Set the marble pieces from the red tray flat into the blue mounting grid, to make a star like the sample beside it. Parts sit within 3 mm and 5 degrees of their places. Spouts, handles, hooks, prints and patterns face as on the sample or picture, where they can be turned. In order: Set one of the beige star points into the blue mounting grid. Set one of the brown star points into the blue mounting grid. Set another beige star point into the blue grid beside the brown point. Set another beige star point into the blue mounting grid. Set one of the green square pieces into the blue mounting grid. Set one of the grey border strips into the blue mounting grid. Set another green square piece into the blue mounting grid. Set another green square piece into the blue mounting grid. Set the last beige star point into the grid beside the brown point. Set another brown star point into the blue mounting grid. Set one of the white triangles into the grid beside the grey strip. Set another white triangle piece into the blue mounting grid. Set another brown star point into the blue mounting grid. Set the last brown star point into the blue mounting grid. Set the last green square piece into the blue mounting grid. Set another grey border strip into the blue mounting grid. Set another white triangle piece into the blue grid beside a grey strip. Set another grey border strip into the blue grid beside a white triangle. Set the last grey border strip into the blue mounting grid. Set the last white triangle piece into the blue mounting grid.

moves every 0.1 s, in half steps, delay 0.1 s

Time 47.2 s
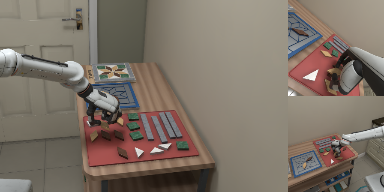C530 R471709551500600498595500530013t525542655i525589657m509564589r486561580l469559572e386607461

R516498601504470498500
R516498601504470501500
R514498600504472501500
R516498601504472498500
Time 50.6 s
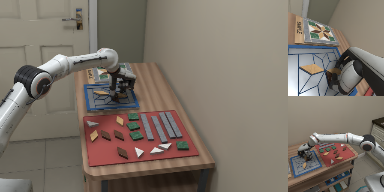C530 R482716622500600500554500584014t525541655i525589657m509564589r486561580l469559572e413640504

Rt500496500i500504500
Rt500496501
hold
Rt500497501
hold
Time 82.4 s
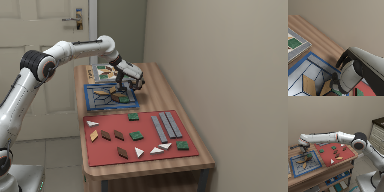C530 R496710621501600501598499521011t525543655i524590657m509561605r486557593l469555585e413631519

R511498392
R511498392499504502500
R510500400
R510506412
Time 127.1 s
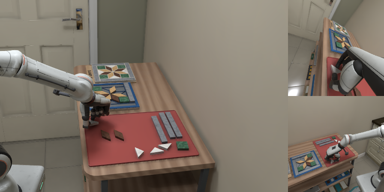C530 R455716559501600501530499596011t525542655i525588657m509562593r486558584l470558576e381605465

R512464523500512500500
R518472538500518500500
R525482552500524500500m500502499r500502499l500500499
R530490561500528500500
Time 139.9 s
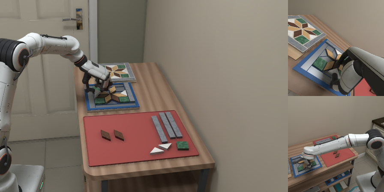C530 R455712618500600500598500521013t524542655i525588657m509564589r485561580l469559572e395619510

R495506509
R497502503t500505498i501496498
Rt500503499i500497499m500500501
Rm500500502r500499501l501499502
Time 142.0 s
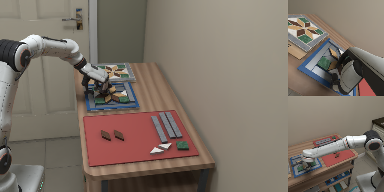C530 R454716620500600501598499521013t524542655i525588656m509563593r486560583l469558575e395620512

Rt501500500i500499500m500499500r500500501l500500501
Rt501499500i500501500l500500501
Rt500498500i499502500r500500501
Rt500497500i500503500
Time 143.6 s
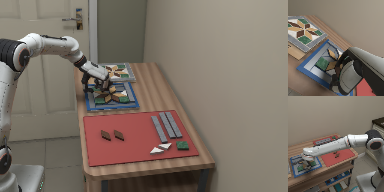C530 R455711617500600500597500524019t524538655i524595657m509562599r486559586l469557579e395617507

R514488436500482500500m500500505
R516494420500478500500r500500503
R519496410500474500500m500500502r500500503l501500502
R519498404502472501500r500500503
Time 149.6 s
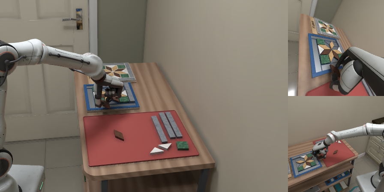C530 R467709594500600499552501585013t524542655i525589657m509564589r486560580l469559573e396609485

R491498596
R492498595503502497500
R492498595
R492500589503502500500
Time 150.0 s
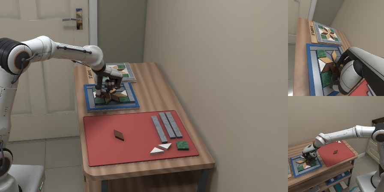C530 R465709615500600499554500584013t524542655i525589657m509564589r486560580l469559573e402614499

R493504577
R495506563
R496508546
R499508530
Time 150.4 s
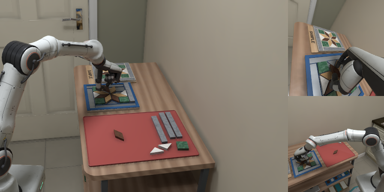C530 R464711630500600499554501584013t524542655i525589657m509564589r486560580l469559573e405621510

R499508517
R498504509
R499502502
R500500500
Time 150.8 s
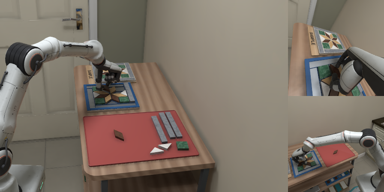C530 R464713633500600500554500584013t524542655i525589657m509564589r486560580l469559573e405622512

hold
hold
hold
R500498497501502498500
R500502497
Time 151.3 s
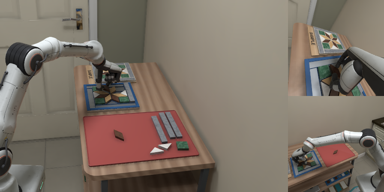C530 R464713633500600500555500584013t524542655i525589657m509564589r486560580l469559573e405622512

R498506499500502500500
R500508500
R498508499
R500506497
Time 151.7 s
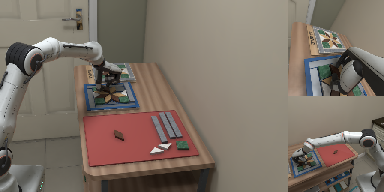C530 R464714633500600500556499583013t524542655i525589657m509564589r486560580l469559573e405623513

R500504497
R500502497
R498500499
hold
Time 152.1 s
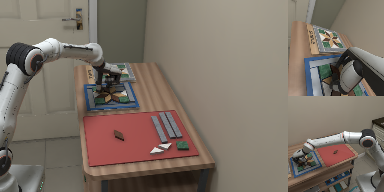C530 R464716633500600500556499583014t524542655i525589657m509564589r486560580l469559573e405623513

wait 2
Rt500504499i501496498
Rt501500500i500499500
Rt500499500i500501500
Rt500498500i500502500
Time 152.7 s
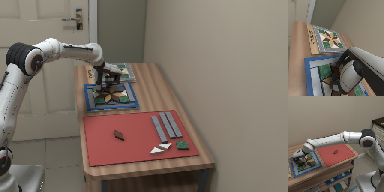C530 R464716633500600500556499583014t524542655i525589657m509564589r486560580l469559573e405623513

Rt500497500i500503500
Rt499496500i499504500
Rt499496500
Rt500496500
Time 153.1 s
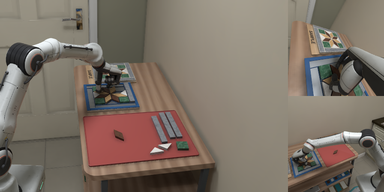C530 R464716633500600500556499583019t524538655i524593657m509564589r486560580l469559573e405623513

Rt500497500
hold
R500496497
R500488497
R501482496t500501500i500501499m500499503r500499502l500499502
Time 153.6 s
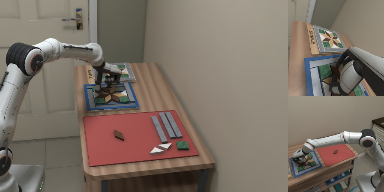C530 R464715633500600500556499583022t524535655i524593657m509564589r486560580l469559573e405623513

R501478493t500503500m500498509r500499505l501497504
R502478481500504500500m500497511r500498505l500498504
R505480468500508500500t500503500m500498510r500498509l501498507
R511484452500512500500m500500508l501499506
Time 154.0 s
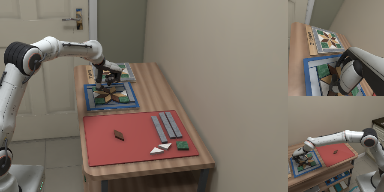C530 R465711630501600501557499582019t524538655i524594656m509561598r486558584l469557577e405621511

R514488436500514500500r500499506l501500504
R516492420500518500500m500501503r500500503l500500502
R521496408500522500500r500500503l500500503
R522498404497522500500l500500502
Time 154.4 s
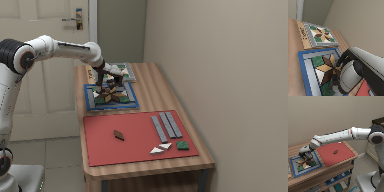C530 R468709616501600502567498574018t524539655i524594656m509562605r486557592l469556582e402615502

R523500403497522500500m500500501l501500502
R523498403497524500500
R521498401497524500500
R522498404497522500500
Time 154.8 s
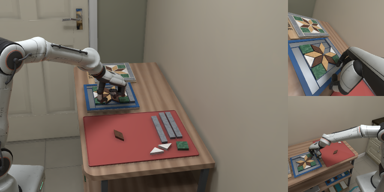C530 R474709592500600502581499559018t524539655i524594656m509562605r486557594l470556585e396609486

R523500403497522500500
R523500403496524499500
R522498404496524499500
R521498401497524500500
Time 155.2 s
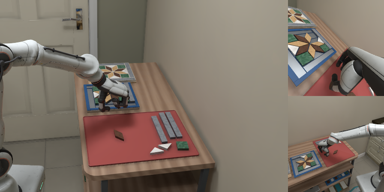C530 R479709571501600501590499544018t524539655i524594656m509562605r486557594l470556585e391606476

R523500403497522500500
R522504410497520500500
R519508420497520500500
R515514435497516500500
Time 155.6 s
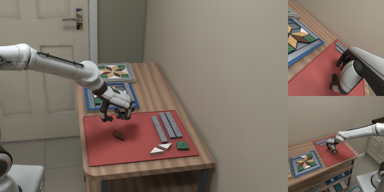C530 R484710551500600502596499529018t524539655i524594656m509562605r486557594l470556585e386605469

R511516452498510499500
R508518465498508499500
R506516477497506500500
R501514486
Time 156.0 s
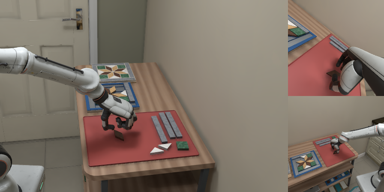C530 R486714543500600501597500523018t524539655i524594656m509562605r486557594l470556585e385605468

R501506493498502499500
R500502497
hold
hold
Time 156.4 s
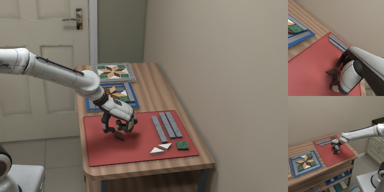C530 R486716542501600500598499522018t524539655i524594656m509562605r486557594l470556585e385605469

R500498497
hold
R500502497
R498508499500498500500
R498512499
R498514499
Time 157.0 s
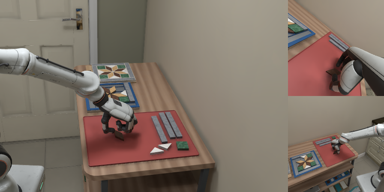C530 R486717542501600500597499523018t524539655i524594656m509562605r486557594l470556585e386605469

R500512497
R500506497
hold
R498500499
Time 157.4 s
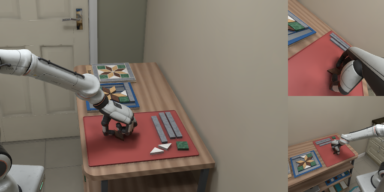C530 R486719542500600500597499523018t524539655i524594656m509562605r486557594l470556585e387605470

hold
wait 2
Rt500505500i500495500
hold
Ri501495500
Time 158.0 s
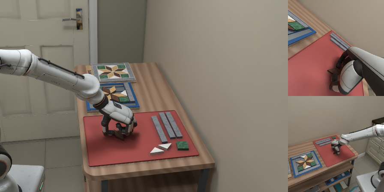C530 R486719542501600500597499523014t524541655i524592657m509562605r486557594l470556585e387605470

Ri501495500
Rt500499499i500498499
Rt501501498i501496498m500500497r500500497l500500497
Rt501505497i501495497m500499495r500500496
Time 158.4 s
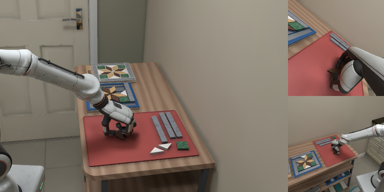C530 R486719542501600500597499523012t524542655i525589657m509562605r486557594l470556585e387605470

Rr500500496l501500496
Rt501508498i501494498m500500495r500500496l501501496
Rm500500495r500500496
R500494497r500500496l501501497
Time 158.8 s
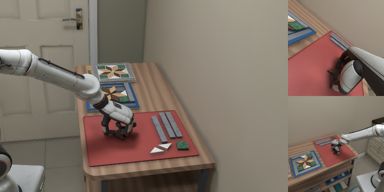C530 R486719542501600500597499523012t524542655i525589656m509561599r486557588l470557579e387605470

R500490497m500500496r499501496l500501497
R498480499i501493497m500500496r499501496l500501497
R497468503500498500500
R498462512500494500500m500501496r500501496l500501497
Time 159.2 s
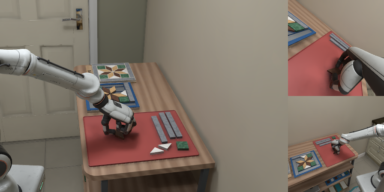C530 R486716542501600500597499523012t525543655i525589657m509561594r486558584l470558576e385605468

R498464522500488500500
R498472534500482500500
R496482549500474500500m500502498r500502499l500501499
R496490559502468501500
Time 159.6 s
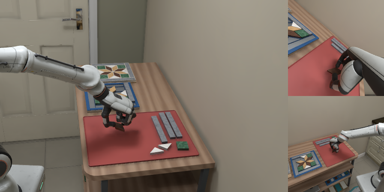C530 R486710549501600500594499534012t525543655i525589657m509562591r486558580l469559573e386605469

R494494567502464501500
R494498570503464500500r499502499
R494500573503462500500
R496498571503462500500
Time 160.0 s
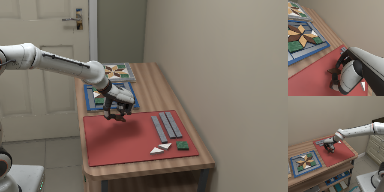C530 R484709564501600499581500558013t525543655i525589657m509564589r486561580l469560573e392606475

R494498573503462500500
R494498573502462501500
R493498572503462503500
R494498573504462501500
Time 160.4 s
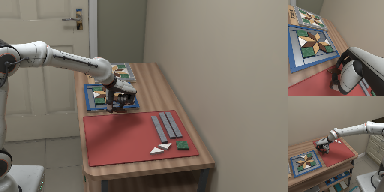C530 R483709581501600498561501579013t525543655i525589657m509564589r486561579l469560573e400609484

R494498573504462501500
R493498575504462501500
R493498575504462501500
R494498573503462500500
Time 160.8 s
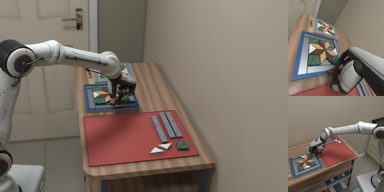C530 R482709595501600499539500592013t525543655i525589657m509564589r486561579l469560573e406613491

R494498573502462501500
R494498573503462503500
R494500573504462501500
R494502567503466500500
